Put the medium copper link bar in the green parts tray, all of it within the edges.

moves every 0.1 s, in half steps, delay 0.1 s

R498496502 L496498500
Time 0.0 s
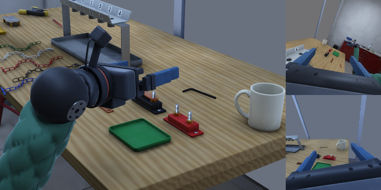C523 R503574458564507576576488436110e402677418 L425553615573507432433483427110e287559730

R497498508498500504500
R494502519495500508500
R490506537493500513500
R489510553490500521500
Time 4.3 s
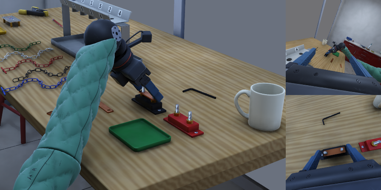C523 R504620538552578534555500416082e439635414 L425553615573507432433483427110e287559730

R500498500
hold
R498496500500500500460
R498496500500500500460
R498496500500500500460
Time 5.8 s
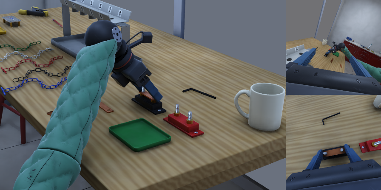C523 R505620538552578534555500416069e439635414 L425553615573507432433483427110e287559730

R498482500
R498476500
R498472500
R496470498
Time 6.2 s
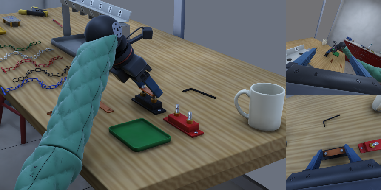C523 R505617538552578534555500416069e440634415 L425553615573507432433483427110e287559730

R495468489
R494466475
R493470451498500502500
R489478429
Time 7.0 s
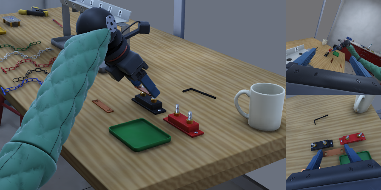C523 R502610514550580533555500416069e426618392 L425553615573507432433483427110e286559730

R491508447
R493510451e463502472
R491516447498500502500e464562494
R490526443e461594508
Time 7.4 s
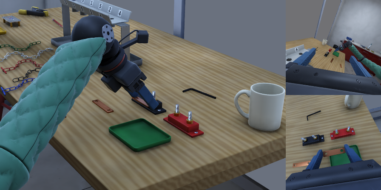C523 R501612504550580533555500416069e418614385 L425553615573507432433483427110e287559730

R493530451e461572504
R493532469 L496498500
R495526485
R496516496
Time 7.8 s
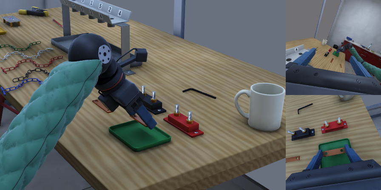C523 R500620495549581532555500416069e408632385 L425553615573507432433483427110e287559730

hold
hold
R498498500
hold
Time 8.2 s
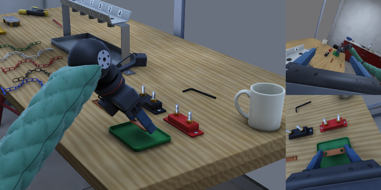C523 R500621494549581532555500416069e408633385 L425553615573507432433483427110e287559730

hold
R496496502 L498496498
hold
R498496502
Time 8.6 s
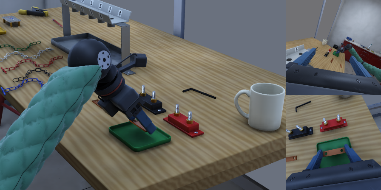C523 R499621494549581532555500416069e408633385 L425553615573507432433483427110e287559730

L496498500
hold
R498498500
R498506500
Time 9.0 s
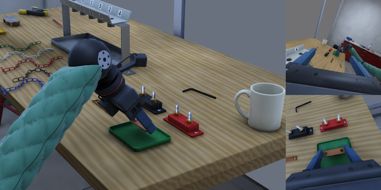C523 R500621495549581532555500416069e408633385 L425553615573507432433483427110e287559730

R496514500
R496516500
R498514502
R498508502
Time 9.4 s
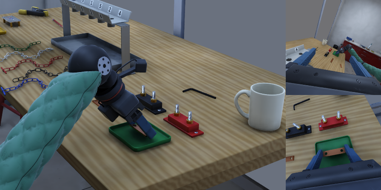C523 R499625495549581532555500416069e406635385 L425553615573507432433483427110e287559730

R498504500
hold
hold
R496496500500500500510
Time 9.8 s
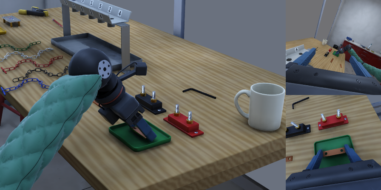C523 R500626495549581532555500416069e406636385 L425553615573507432433483427110e287559730

hold
R498494502
hold
R496486500
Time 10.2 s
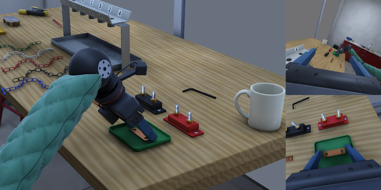C523 R500626495549581532555500416079e406636385 L425553615573507432433483427110e287559730

R494476497500500498516
R488458495
R483444492500500500514
R477428486
